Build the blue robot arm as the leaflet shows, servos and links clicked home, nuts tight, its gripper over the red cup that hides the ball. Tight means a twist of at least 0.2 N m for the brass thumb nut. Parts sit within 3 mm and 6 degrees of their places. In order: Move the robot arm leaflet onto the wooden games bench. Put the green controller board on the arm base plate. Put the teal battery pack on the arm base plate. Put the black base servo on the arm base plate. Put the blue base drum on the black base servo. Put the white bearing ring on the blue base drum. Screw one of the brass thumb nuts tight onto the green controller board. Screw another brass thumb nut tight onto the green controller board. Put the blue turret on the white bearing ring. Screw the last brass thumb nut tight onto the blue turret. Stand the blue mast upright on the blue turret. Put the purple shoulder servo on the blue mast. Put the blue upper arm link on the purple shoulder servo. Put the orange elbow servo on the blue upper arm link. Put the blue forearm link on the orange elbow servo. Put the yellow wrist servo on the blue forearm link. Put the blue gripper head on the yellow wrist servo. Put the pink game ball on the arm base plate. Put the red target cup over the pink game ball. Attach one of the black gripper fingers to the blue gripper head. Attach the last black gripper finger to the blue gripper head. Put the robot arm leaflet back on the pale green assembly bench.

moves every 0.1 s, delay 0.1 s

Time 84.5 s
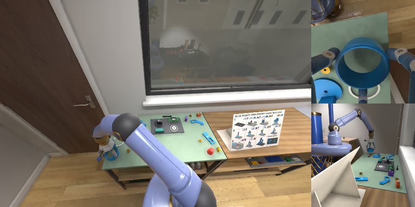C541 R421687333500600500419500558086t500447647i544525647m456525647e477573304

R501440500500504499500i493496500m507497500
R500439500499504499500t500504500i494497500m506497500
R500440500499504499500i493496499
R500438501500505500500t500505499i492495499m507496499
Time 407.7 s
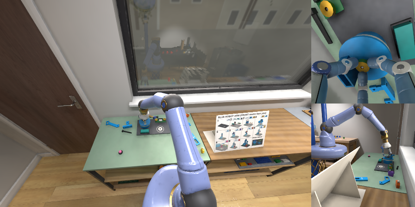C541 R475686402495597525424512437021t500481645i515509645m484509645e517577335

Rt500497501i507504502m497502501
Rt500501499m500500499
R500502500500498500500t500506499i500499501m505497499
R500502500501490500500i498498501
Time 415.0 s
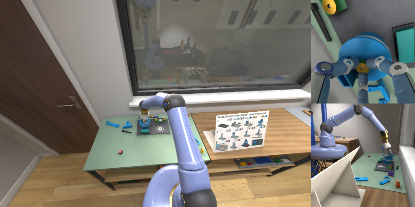C541 R475686402493597524431512429018t500483646i512507645m483510646e520577335

R499500500500511500500
R498500500500514500500
R499500500500514500500
R499500500500514500500
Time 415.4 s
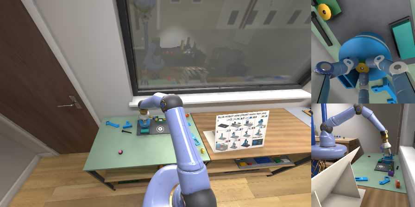C541 R475686402496597525420512441018t500483646i514505645m485511646e517577335

R499500500500514500500i472490482m526480480
R499500500500510500500
Ri470492481m524478480
hold
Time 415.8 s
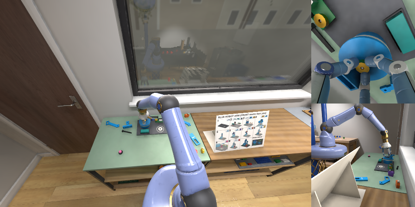C541 R475686402500597525412512454017t500483646i515504645m487512646e513577333

Ri470493481m523476480
R500500500501501500500
R500500500501506500500i469494481
R499500500500512500500
R499500500500510499500i469495481m522475480
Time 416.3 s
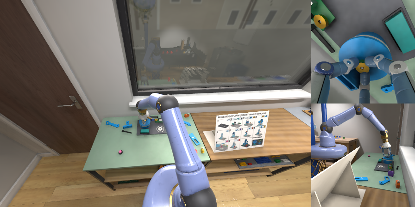C541 R475686402501597525410512457017t500483646i515504645m486512646e512577333

R499500500500505499500
Ri468497481m521473480
hold
R500500500500500500500t501520489i473493483m522478482
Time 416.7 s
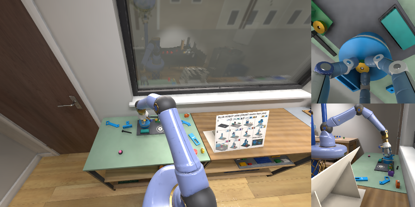C541 R475686402504597525407513466017t500483646i515503645m487513645e510577333

R500500500500494501500t500509496i488497495m509491495
R501500500500487501500t500499500i500501500m500500501
R501500500500483500500i501501500m499501500
R501501501500483500500t500499500i501501500m499501500
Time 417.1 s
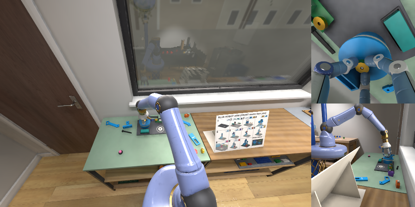C541 R475686402501597525411512456020t500481646i516503645m486513646e512577333

R501501501500487500500t500499500i501501500m499501499
R501500500500492500500t500496499i504502500m497502499
Rt500495500i506505501m495501500
R500500500500499500500i507508502m495499501
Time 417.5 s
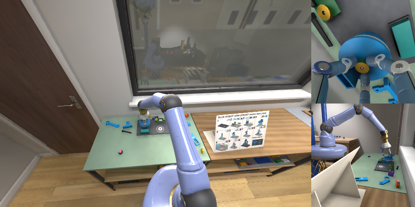C541 R475686402496597525421512439024t500479646i517505645m484514646e517577334

Ri507509503
Ri506509502
R500501500t500502500i504506502m501498500
R500501500500496500500t500505500i499501502m504497500
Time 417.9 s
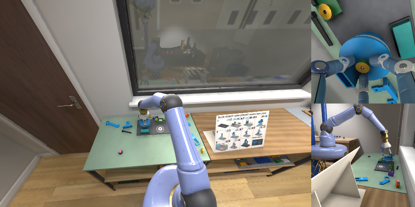C541 R475686402496597525422512439032t500475647i520510645m479513647e517577334

R500501500500490500500t500505500i499500502m504497500
R500502500500490501500t500505500i499499502m504497500
R501502501500493501500t500505500i498498501m504497500
R500502501500496500500t500499500i498498501m500499500
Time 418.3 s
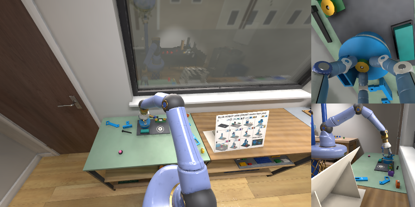C541 R475686402493597524429512431025t500480647i517510646m482511647e519577335

Rt500499500i497498501
Ri497498501
R500501501t500502499i499500499m504498498
Rt500511495i489494494m515492493
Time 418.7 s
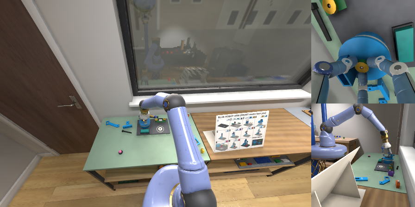C541 R475686402493597524431512429022t500480647i514508647m481510647e520577336

Rt500519491i480489487m524487486
Rt500522488i475486482m528484481
Ri476486483
Rt500520489
R499500500501504500500
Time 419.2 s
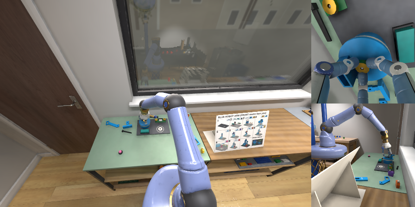C541 R475686402493597524431512429018t500483646i513507645m483509646e520577336

R498500500501510500500
R497500500500513500500
R497500500500514500500
R498500500500509500500i475490484m525483483
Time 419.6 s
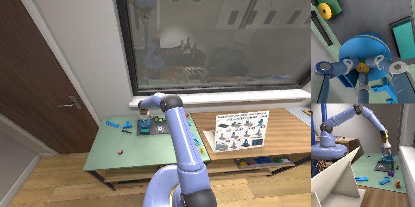C541 R475686402496597525421512440018t500483646i514505645m485511646e517577335

hold
R499500500500501500500i473492484m523482483
hold
hold
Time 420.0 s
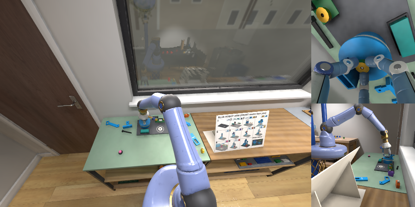C541 R475686402498597525418512444018t500483646i515504645m485511646e515577334

R498500500500503500500i473493484m523481484
R498500500500507500500
Rm522480484
R498500500501502500500i472494484
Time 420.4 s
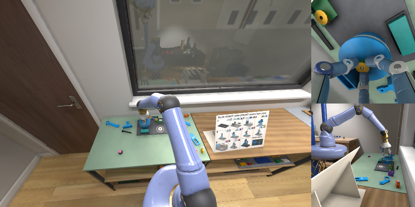C541 R475686402499597525415512449018t500483646i515504645m486511646e514577334

hold
Ri472495483m521479483
R498500500500501501500
R498500500500504501500
R497500500500507500500i471496484m521478484
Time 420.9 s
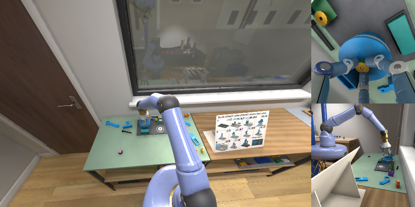C541 R475686402499597525414512450018t500483646i514504645m485511646e513577334

R497500500500506500500
hold
hold
R499500500500496500500t500513494i483495491m513486491
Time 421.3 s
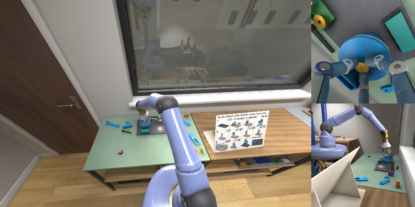C541 R475686402501597525411512456018t500482646i514504645m485511646e512577333

R500500501500491500500t500502499i497500499m502497499
R501500501500489500500t500499500i501500500m500501500
R501500501500489500500t500499500i501501500m499501500
R501501500500492501500t500499500i501501500m499501500
